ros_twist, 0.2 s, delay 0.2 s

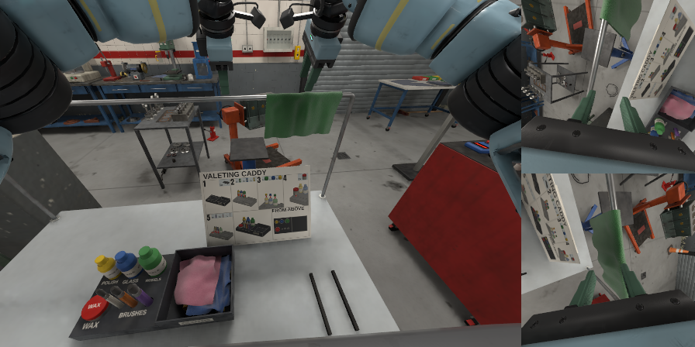R 635 -163 1364, 49 5 -87, 86 10 49, 45. L 611 63 1363, 49 6 -87, -86 -9 -49, 45. Base. Camera 97 -5 1455, 79 -4 -61, -5 -100 0

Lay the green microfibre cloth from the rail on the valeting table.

right_twist: {linear: {x: 0.000, y: 0.000, z: 0.000}, angular: {x: 0.00, y: 0.00, z: 0.00}}
right_gripper: {position: 0.045}
left_twist: {linear: {x: 0.000, y: 0.000, z: 0.000}, angular: {x: 0.00, y: 0.00, z: 0.00}}
left_gripper: {position: 0.045}
cmd_vel: {linear: {x: 0.018, y: -0.032}, angular: {z: -0.01}}
